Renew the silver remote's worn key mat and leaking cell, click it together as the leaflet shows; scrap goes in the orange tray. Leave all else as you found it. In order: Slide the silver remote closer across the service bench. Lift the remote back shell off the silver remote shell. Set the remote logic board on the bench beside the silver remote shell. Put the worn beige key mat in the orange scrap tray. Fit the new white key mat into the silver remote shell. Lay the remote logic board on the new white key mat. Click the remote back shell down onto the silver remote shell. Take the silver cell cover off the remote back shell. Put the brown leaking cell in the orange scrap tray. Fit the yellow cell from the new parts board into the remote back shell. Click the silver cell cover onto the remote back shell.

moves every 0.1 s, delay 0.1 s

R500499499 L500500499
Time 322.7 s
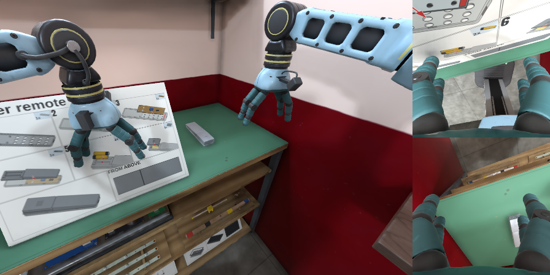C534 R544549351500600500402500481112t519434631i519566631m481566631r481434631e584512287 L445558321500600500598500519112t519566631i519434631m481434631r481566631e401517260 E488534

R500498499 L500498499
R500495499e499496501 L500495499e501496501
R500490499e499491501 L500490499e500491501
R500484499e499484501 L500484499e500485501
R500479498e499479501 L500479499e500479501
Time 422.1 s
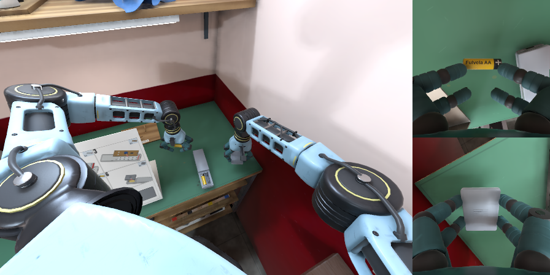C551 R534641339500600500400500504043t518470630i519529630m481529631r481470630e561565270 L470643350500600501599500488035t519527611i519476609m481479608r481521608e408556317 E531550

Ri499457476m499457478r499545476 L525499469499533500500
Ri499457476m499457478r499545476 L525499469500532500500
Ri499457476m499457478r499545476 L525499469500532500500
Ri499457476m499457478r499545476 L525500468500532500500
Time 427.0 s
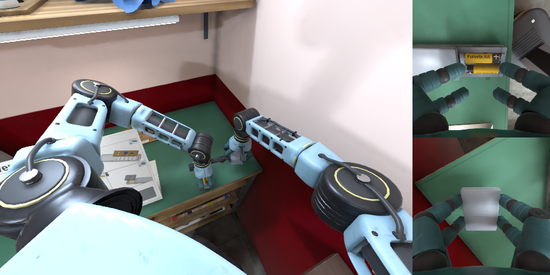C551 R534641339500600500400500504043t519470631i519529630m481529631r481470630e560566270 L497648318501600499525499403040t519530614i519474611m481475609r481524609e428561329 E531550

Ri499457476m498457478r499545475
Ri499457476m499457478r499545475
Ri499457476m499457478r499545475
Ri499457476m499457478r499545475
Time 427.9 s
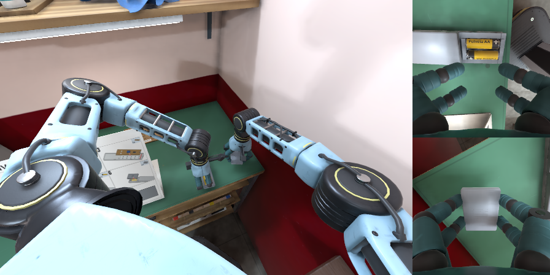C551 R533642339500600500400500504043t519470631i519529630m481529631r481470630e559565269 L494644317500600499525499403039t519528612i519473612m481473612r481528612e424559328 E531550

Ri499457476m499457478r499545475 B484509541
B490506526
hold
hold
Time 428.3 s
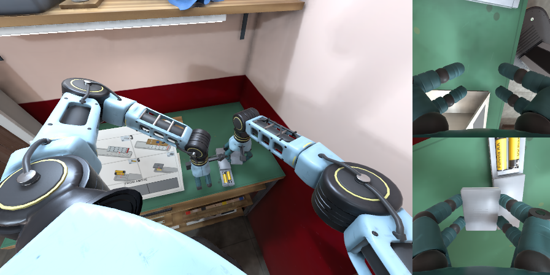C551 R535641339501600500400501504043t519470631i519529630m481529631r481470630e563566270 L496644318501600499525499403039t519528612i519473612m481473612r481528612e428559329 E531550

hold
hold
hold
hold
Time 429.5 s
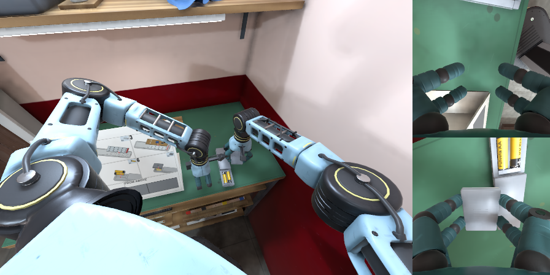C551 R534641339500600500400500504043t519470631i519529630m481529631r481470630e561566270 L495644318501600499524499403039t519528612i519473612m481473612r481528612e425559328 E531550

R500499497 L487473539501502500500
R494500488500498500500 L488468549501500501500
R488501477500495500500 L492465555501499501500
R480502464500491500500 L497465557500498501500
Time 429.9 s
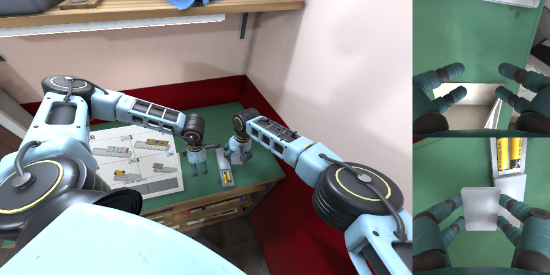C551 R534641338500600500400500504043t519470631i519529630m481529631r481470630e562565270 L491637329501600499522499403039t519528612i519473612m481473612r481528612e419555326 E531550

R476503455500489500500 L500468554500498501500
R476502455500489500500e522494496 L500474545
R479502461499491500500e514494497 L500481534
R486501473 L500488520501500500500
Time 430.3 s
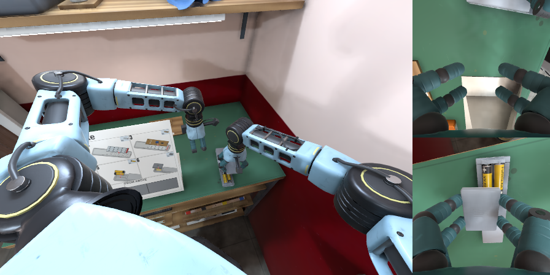C551 R526642327501600501400501494043t519470631i519529630m481529631r481470630e570564268 L491627347500600499524499403039t519528612i519473612m481473612r481528612e419552326 E531550

hold
hold
hold
hold
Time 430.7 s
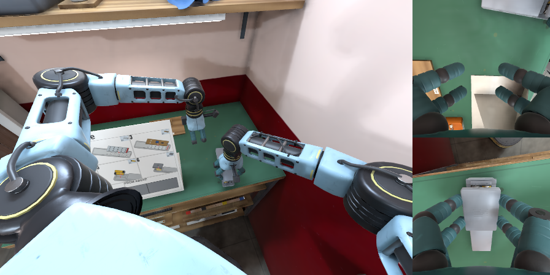C551 R523643321501600500401501489043t519470631i519529630m481529631r481470630e573562268 L491624352500600499524499403039t519528612i519473612m481473612r481528612e421552326 E531550

hold
R500507496
R500514494501500501500
R501517494
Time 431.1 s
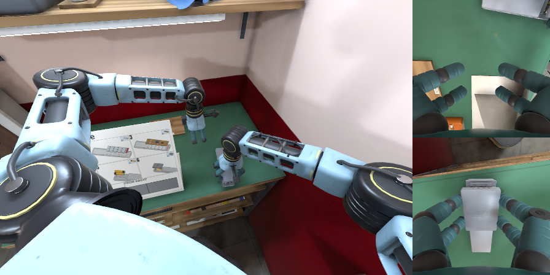C551 R523644320501600500401501489043t519470631i519529630m481529631r481470630e572563268 L491624352500600500524500403039t519528612i519473612m481473612r481528612e421552326 E531550

R501514496
R501510499
R500507501
R500506501
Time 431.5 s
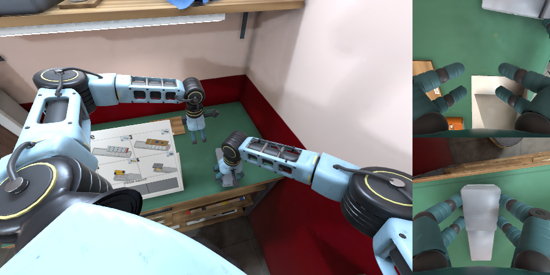C551 R523648319500600501401500489043t519470631i519529630m481529631r481470630e572565267 L491624352500600500524500403039t519528612i519473612m481473612r481528612e420552326 E531550

R500506499
R500507499 L500499499
R500507498
R500508499
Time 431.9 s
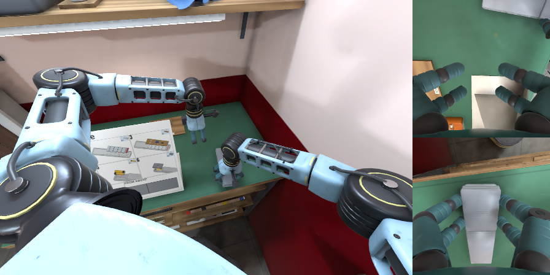C551 R523650320500600501401500489043t519470631i519529630m481529631r481470630e572567267 L491624352500600500524500403039t519528612i519473612m481473612r481528612e421552327 E531550

R500510499
hold
Rt499530488i500457479r500544479
hold
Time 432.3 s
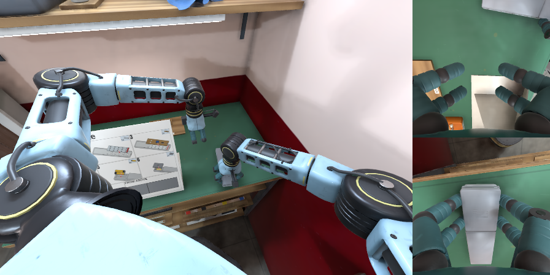C551 R523651321500600501401500489043t519470631i519529630m481529630r481470630e571567268 L491624353500600500524500403039t519528612i519473612m481473612r481528612e421552327 E531550

hold
R501506498t500516496i500477493m500476492r500525493
R501503498t501500501i500500499m500499500r500499500
R501500498t501498501i500502500m500502500r500498500
R500498498t500496501i500504500m500504500r500496500
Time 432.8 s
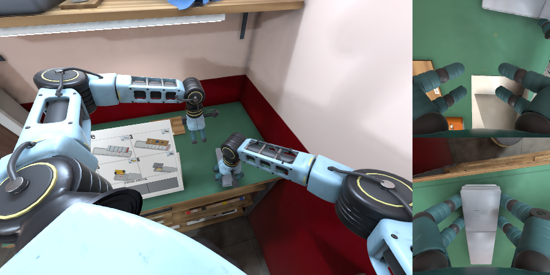C551 R523651320500600501401500489046t519469630i519531630m481530630r481468630e571567268 L491624353500600500524500403039t519528612i519473612m481473612r481528612e421552327 E531550

R501497498t500493500i500507501m500508500r500493500
R500495498t500492500i500508501m500509500r500492500
R501489498t500495500i500506501m500506501r500495501
R500480499t500499500
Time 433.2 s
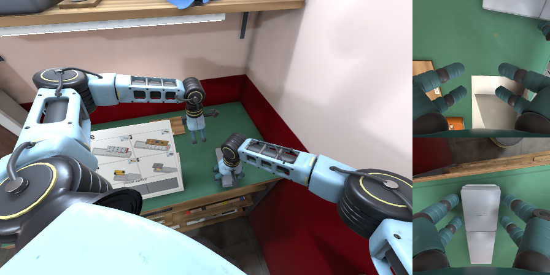C551 R523650320500600501401500489060t519461631i519537631m481538631r481461630e572567267 L491623352500600500524500403039t519528612i519473612m481473612r481528612e420552326 E531550

R500466499r500500501e506480502
R500455499
R501452499r500501500
R501457498
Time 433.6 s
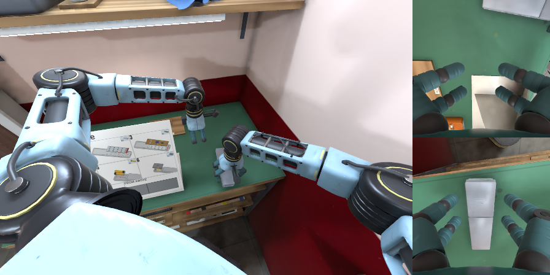C551 R523639320500600501401500489062t519461631i519539631m481539631r481460631e574562267 L491624352500600500524500403039t519528612i519473612m481473612r481528612e421552326 E531550

R500471498
hold
R500494499
hold
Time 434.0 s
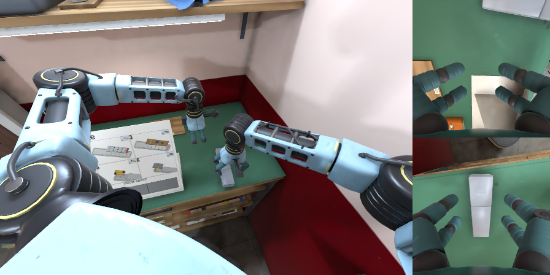C551 R523631320500600501401500489062t519461631i519539631m481539631r481461631e576556267 L491624352500600500524500403039t519528612i519473612m481473612r481528612e421552327 E531550

hold
hold
hold
hold
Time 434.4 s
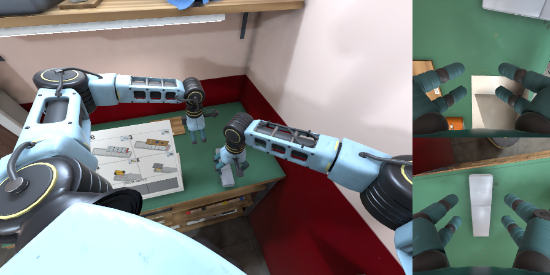C551 R523630320500600501401500489062t519461631i519539631m481539631r481461631e576556267 L491624352500600500524500403039t519528612i519473612m481473612r481528612e421552326 E531550

hold
hold
hold
hold
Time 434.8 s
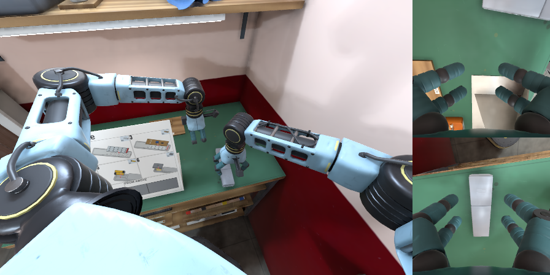C551 R523630320500600501401500489062t519461631i519539631m481539631r481461631e576556267 L491624352500600500524500403039t519528612i519473612m481473612r481528612e421552326 E531550

done
